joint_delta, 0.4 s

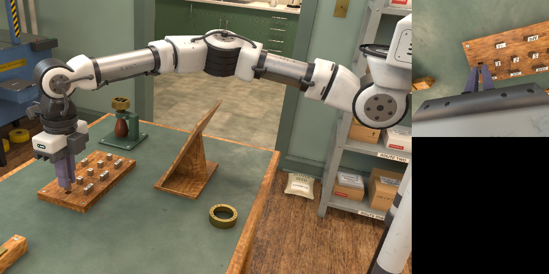R joints -13 100 -104 57 -74 84 54, 745 432 52, -1 0 -100, 24 -97 0, 10. Torso joints 673. Base. Camera 169 831 497, 46 -77 -44, -83 -55 8

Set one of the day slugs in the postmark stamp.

R536560533506531559475490 B500500500
